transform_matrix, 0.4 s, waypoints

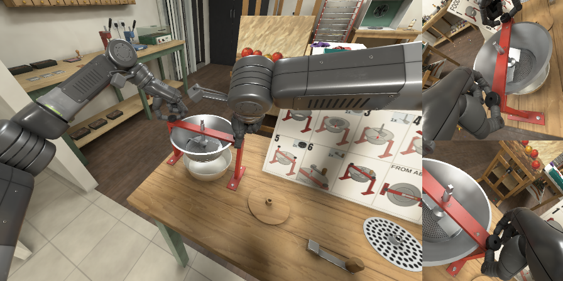R 522 -4 986, 0 0 -100, 100 -9 0, 17, tips 17 24 107, 17 69 108, 7 44 74, -10 40 66, -21 39 59. L 596 217 987, 0 0 -100, -23 97 0, 9, tips 19 -30 106, 18 -65 107, 6 -44 68, -10 -40 61, -21 -39 55. Base. Camera 159 15 1284, 75 13 -64, 15 -99 -2
right matrix: 0.092 0.996 -0.003 0.522 0.996 -0.092 -0.003 -0.004 -0.003 -0.003 -1.000 0.986; gripper: 0.017; thumb: 0.017 0.024 0.107; index: 0.017 0.069 0.108; middle: 0.007 0.044 0.074; ring: -0.010 0.040 0.066; little: -0.021 0.039 0.059
left matrix: -0.973 -0.230 0.003 0.596 -0.230 0.973 -0.002 0.217 -0.003 -0.002 -1.000 0.987; gripper: 0.009; thumb: 0.019 -0.030 0.106; index: 0.018 -0.065 0.107; middle: 0.006 -0.044 0.068; ring: -0.010 -0.040 0.061; little: -0.021 -0.039 0.055
base: 0.000 0.000 0.000

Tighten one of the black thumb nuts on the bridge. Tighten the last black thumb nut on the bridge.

right matrix: 0.092 0.996 -0.004 0.522 0.996 -0.092 -0.003 -0.004 -0.003 -0.004 -1.000 0.986; gripper: 0.016; thumb: 0.017 0.025 0.107; middle: 0.007 0.044 0.073; little: -0.022 0.039 0.059
left matrix: -0.997 0.074 0.002 0.596 0.074 0.997 0.002 0.216 -0.002 0.002 -1.000 0.987; gripper: 0.000; thumb: 0.020 -0.049 0.097; index: 0.022 -0.045 0.097; middle: 0.006 -0.044 0.063; ring: -0.010 -0.041 0.057; little: -0.021 -0.041 0.052
